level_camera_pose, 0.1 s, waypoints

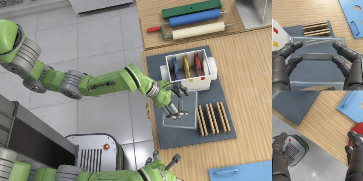R -33 906 158, 20 94 28, 68 7 -73, 126, tips 18 -74 147, 18 74 147, -18 74 147, -18 -74 147. L 33 903 403, 64 76 -8, -11 0 -99, 63, tips 18 40 147, 18 -40 147, -18 -42 147, -18 41 147. Base. Camera 1064, -14 88 46, 99 16 0
R492727290520594528568507427126t500500500i500500500m500500500r500500500 L508726351564576492489500401063t500500500i500500500m500500500r500500500 B500500500

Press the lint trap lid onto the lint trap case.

R492726290520594528569507428126 L510719359561576478466500406063m500507499r500494499
